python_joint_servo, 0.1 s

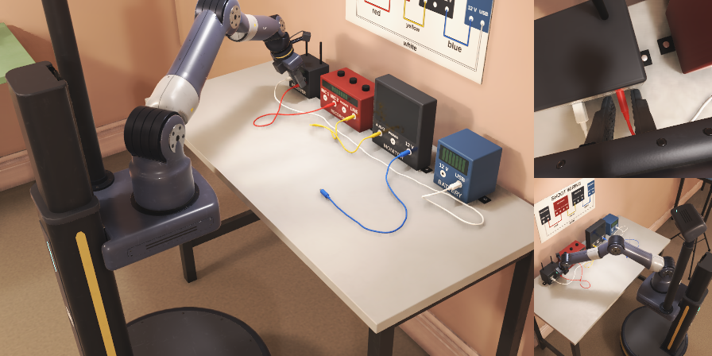R joints -35 69 42 -18 49 43, 675 362 857, 42 0 -91, 2 -100 0, 23. Torso joints 495. Base. Camera -346 -1253 1797, 40 72 -56, 86 -51 -5
arm.servo_j([-0.606, 1.203, 0.737, -0.321, 0.857, 0.757])
arm.gripper.move(0.023)
torso.move(0.495)
base.move(0.000, 0.000, 0.000)

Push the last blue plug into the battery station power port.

arm.servo_j([-0.608, 1.189, 0.753, -0.322, 0.857, 0.759])
